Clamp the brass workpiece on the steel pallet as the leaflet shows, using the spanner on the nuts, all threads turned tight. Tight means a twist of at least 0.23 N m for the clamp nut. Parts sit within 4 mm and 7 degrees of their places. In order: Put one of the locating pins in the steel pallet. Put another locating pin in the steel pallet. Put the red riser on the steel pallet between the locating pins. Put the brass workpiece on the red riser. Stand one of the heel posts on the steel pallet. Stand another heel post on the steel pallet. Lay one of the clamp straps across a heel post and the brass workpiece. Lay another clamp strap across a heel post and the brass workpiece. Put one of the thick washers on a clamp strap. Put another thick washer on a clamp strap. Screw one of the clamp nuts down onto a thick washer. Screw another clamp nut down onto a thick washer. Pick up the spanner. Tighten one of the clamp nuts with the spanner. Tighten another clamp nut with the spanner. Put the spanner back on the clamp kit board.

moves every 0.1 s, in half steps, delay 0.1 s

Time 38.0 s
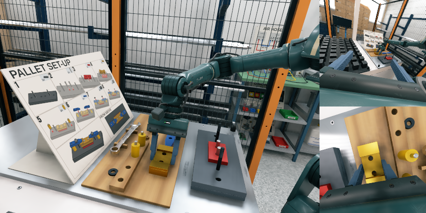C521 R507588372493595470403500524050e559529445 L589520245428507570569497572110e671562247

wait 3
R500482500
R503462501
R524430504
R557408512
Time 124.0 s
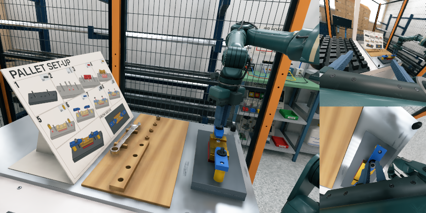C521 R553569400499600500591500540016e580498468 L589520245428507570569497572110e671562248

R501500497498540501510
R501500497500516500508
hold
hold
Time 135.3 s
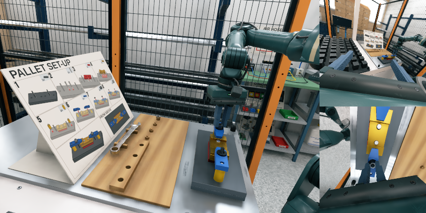C521 R553569400500600500400500505016e580499468 L589520245428507570569497572110e671562247

R501500497498612501500
R501500497498614501500
R501500497498614501500
R501500497498612501500
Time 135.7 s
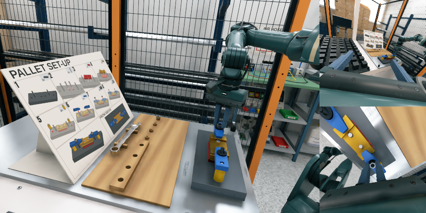C521 R553570400500600500429500570016e580499468 L589520245428507570569497572110e671562247

R501500497498612501500
R501500497498614501500
R501500497498614501500
R501500497500608500500
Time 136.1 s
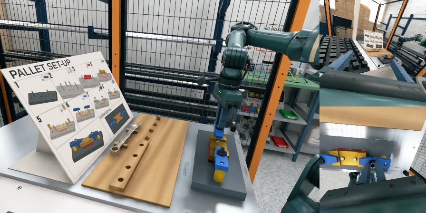C521 R553570400500600500503500600016e580498468 L589520245428507570569497572110e671562247

R501500497500582500500
R501500497498554501500
R501500497498532501500
R501500497500520500500
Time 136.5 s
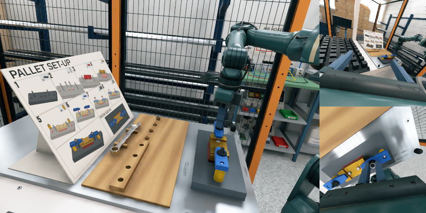C521 R553570400499600500555500584016e580499468 L589520245428507570569497572110e671562247

R501500497500514500500
R501500497499514498500
R501500497497510499500
R501500497498506501500
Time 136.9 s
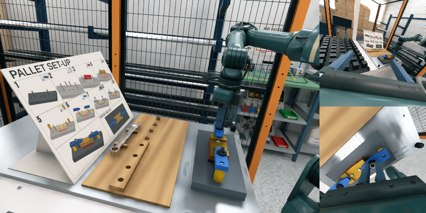C521 R553570400500600500562500578016e580499468 L589520245428507570569497572110e671562247

R501500497500506500500
hold
R501500497500504500500
R501500497500504500500
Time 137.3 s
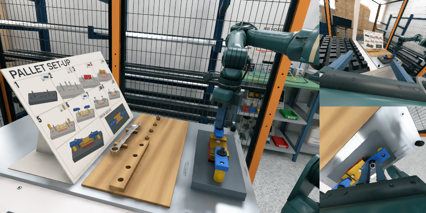C521 R553570400499600500565500576016e580499468 L589520245428507570569497572110e671562247

R501500497497506499500
hold
R501500497500504500500
R501500497500506500500
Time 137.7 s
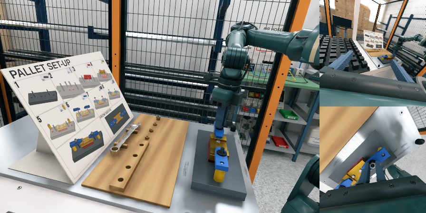C521 R553570400499600500567500574016e580499468 L589520245428507570569497572110e671562247

hold
R501500497500504500500
R501500497500506500500
hold
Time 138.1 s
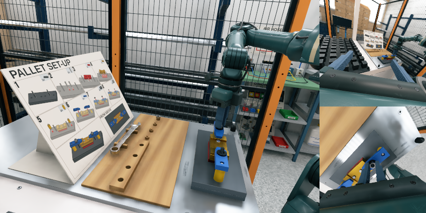C521 R553570400499600501570500571016e580499468 L589520245428507570569497572110e671562247

R501500497497504499500
R500500500500500500500
hold
hold
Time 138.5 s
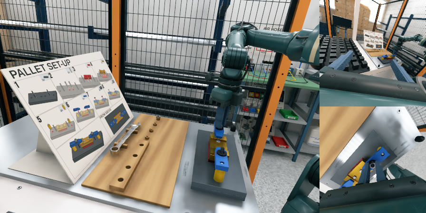C521 R553570400499600501571500571016e580499468 L589520245428507569569497572110e671562247

hold
hold
R500500500500500500513
hold
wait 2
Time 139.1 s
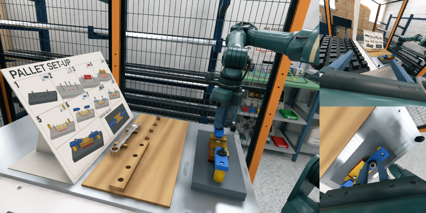C521 R553570400499600501571500571029e580499468 L589520245428507570569497572110e671562247

hold
hold
R500482500
R495468503500498500504
R471468525500490500500
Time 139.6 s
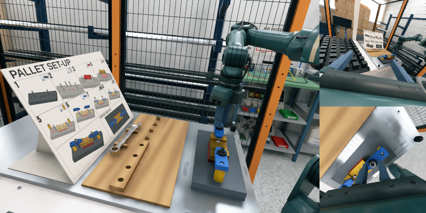C521 R552567400499600501571500571029e580498468 L589520245428507570569497572110e671562247

R442480552500482500500
R420498572500476500500
R408516584500472500500
R405526586500470500500
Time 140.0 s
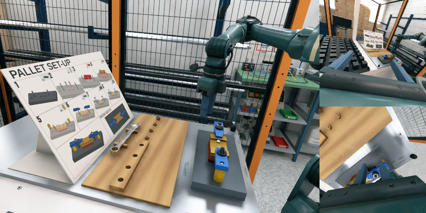C521 R537565414500600500558500582033e584492469 L589520245428507570569497572110e671562247

R405526586500470500500
R405526586500470500500
R405526586500468500500
R409530581502466499500
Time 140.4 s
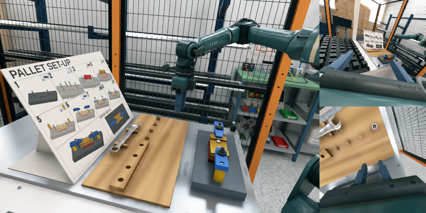C521 R516570432500600499538501592033e580498468 L589520245428507569569497572110e671562247

R418534573503468501500
R439534554501480502500
R461530533501492502500
R481524514
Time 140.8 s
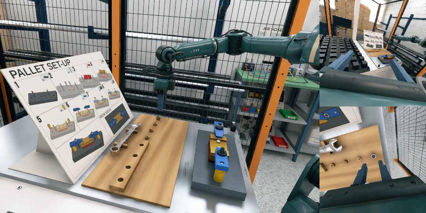C521 R504576444500600499524500597033e575507465 L589520245428507569569497572110e671562247

R493516504
R498510501
hold
R500500500
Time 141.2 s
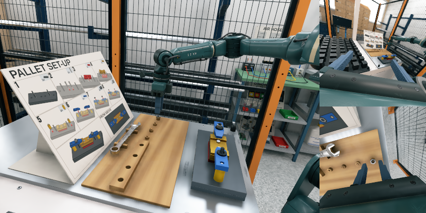C521 R502580445500600500524500597033e573510464 L589520245428507570569497572110e671562247

hold
R502502499
R502510499
R503520501
R501528502
R501528502
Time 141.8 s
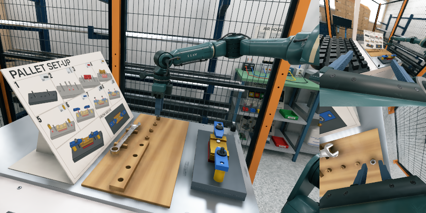C521 R503581445500600500524500597033e573510464 L589520245428507570569497572110e671562247

R502520499
R502512499
R500506500
hold
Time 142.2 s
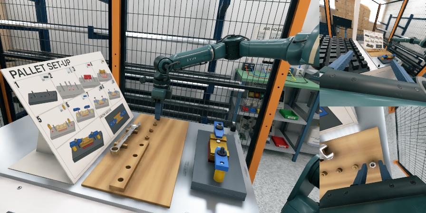C521 R503586445500600500524500597033e573511464 L589520245428507570569497572110e671562247

hold
R500498500500500500476
hold
R500500500
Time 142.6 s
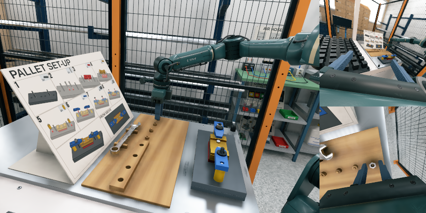C521 R503586445500600500524500597030e573512463 L589520245428507570569497572110e671562247

hold
hold
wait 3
R500484500
R501466497
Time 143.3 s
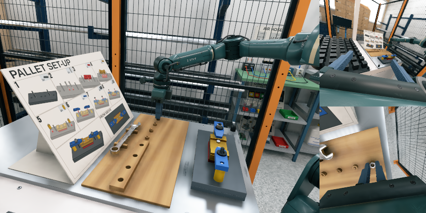C521 R503586445500600500524500597016e573512463 L589520245428507570569497572110e671562247

R508448483500496500500
R515442467500486500500
R518454461500458500500
R522474459499430498500
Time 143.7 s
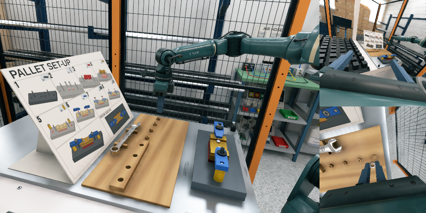C521 R504577441499600500519500598016e575508465 L589520245428507570569497572110e671562247

R523488453499416498500
R526488447499414498500
R529488440499412498500
R530488435500412500500
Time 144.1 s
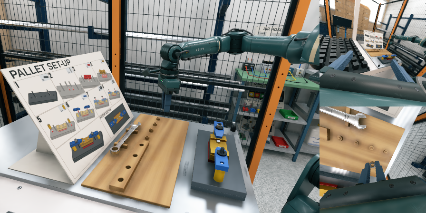C521 R509572431500600500463500593016e575506465 L589520245428507570569497572110e671562247

R530490435500412500500
R532490434499412498500
R532490434499412498500
R530488435499412498500
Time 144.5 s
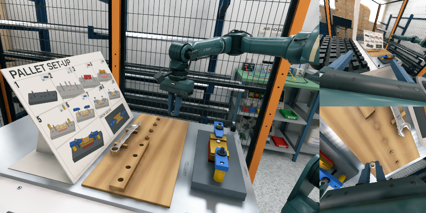C521 R516570417500600500414500551016e574508465 L589520245428507570569497572110e671562247

R532488434499412498500
R533490435500412500500
R533490435498412501500e479520480
R530488435499412498500e474522476
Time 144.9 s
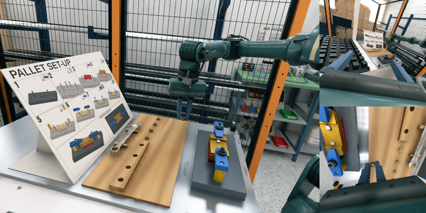C521 R523568403500600500401500488016e571513462 L589520245428507570569497572110e671562247

R530488435499412498500
R530490435500412500500
R532490434500412500500
R532490434500412500500
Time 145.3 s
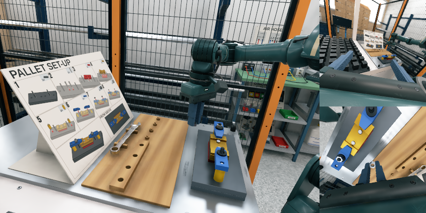C521 R531565388500600500434500425016e563520453 L589520245428507570569497572110e671562247

R531490436500412500500
R530490437499412498500
R528492443499414498500
R525494449500416500500e473500463
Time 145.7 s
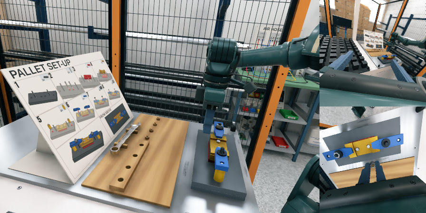C521 R537563376500600500485500401016e558524446 L589520245428507570569497572110e671562247

R519496462500426500500e478492471
R515498470500442500500e484498477
R514504473499466498500e488506477
R515506470500486500500e486500478
